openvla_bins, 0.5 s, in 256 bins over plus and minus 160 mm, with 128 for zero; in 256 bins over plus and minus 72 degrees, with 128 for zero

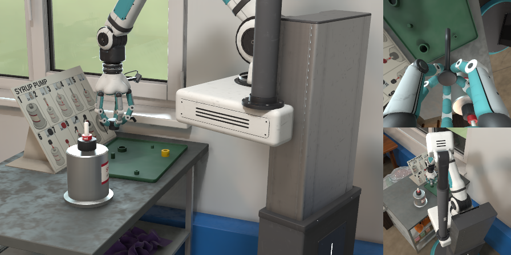R -237 -22 1771, -2 95 30, -14 29 -95, 33, tips 0 -24 146, 24 -8 146, 15 20 146, -15 20 146, -23 -8 146. Base. Camera 692, 2 -96 -29

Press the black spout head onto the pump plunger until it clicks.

105 100 40 127 158 138 30 128 128 128 128 128 128 128 128 128 128 128 128 128 128 128 128 128 128
